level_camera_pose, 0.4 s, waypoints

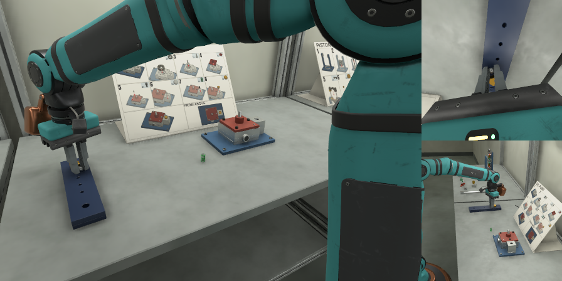R -301 339 519, 0 100 0, -60 0 -80, 12. Camera 375, 2 45 89, 100 -3 0
R425585380500600500440500420012

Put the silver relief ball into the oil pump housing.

R435580386500600500440499420000
